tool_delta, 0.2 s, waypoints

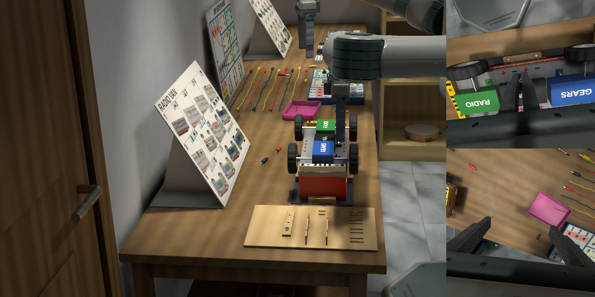R 244 494 2141, 0 100 0, -6 0 100, 124. L 287 642 1711, 0 100 0, -18 0 -98, 8. Base. Camera 760, -2 36 93, 100 6 0

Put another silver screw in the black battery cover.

R500500500 L501501502500500499492 B500500500
